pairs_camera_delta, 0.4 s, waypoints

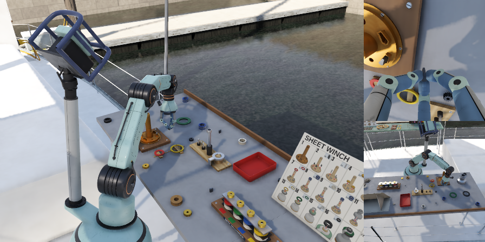R -67 29 1758, 2 96 28, 98 -7 16, 4, tips 0 -10 147, 9 5 147, -9 5 146. Base. Camera 941, -5 -87 -49

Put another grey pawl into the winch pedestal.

position x=-80 y=-6 z=+11 rotation rx=-1.6 ry=-15.9 rz=-3.6 grip=-4 thumb thumb_x=+0 thumb_y=+8 thumb_z=-4 index index_x=-8 index_y=-9 index_z=-5 middle middle_x=+6 middle_y=-4 middle_z=-4 | base forward=+0 left=+0 turn_left=+0.0
